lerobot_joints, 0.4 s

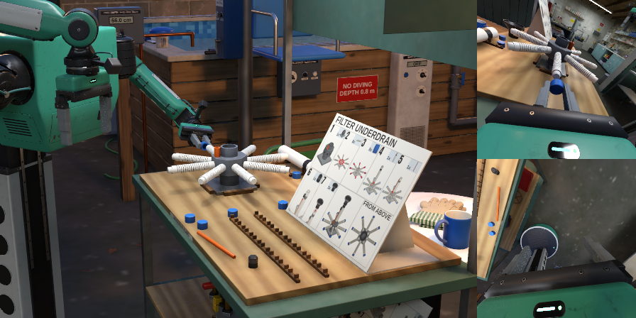R joints -18 128 25 118 -57 76 -142, 459 -350 355, 0 0 -100, 0 -100 0, 110. L joints 91 134 -137 110 -7 59 -120, 210 504 91, 72 -66 -21, -62 -75 21, 26. Torso joints 697. Base. Camera 1386 -1408 698, -46 84 -28, 88 48 -1
{"right_j1.pos": -17.7, "right_j2.pos": 127.8, "right_j3.pos": 24.9, "right_j4.pos": 118.2, "right_j5.pos": -56.6, "right_j6.pos": 76.2, "right_j7.pos": -141.8, "right_grip.pos": 100, "left_j1.pos": 91.1, "left_j2.pos": 133.7, "left_j3.pos": -136.6, "left_j4.pos": 109.7, "left_j5.pos": -7.1, "left_j6.pos": 58.7, "left_j7.pos": -119.7, "left_grip.pos": 24, "t1.pos": 697.1, "forward.pos": 0.0, "left.pos": 0.0, "turn_left.pos": 0.0}

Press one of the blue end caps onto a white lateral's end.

{"right_j1.pos": -17.7, "right_j2.pos": 127.8, "right_j3.pos": 24.9, "right_j4.pos": 118.2, "right_j5.pos": -56.6, "right_j6.pos": 76.2, "right_j7.pos": -141.8, "right_grip.pos": 100, "left_j1.pos": 92.7, "left_j2.pos": 132.7, "left_j3.pos": -137.3, "left_j4.pos": 110.9, "left_j5.pos": -6.4, "left_j6.pos": 56.8, "left_j7.pos": -119.4, "left_grip.pos": 0, "t1.pos": 697.1, "forward.pos": 0.0, "left.pos": -0.1, "turn_left.pos": 0.0}
